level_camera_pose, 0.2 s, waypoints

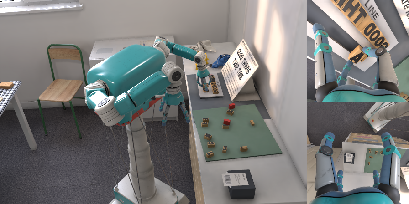R 26 850 1085, 0 100 1, 63 0 78, 126, tips 0 -73 123, 72 0 123, 0 72 123, -72 0 123. L 276 1228 1895, 19 98 -5, 98 -19 -1, 35, tips 0 24 123, 89 0 115, 0 -24 124, -89 0 115. Base. Camera 1288, -4 58 81, 100 8 0
R506712521500600501563500578126t500500500i500500500m500500500r500500500 L569807724519598495598481499035t500500500i500500500m500500500r500500500 B500500500

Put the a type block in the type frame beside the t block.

R506712521500600500563500578126 L569807724519598495598481500020t500497499i504500497m500504499r496500496
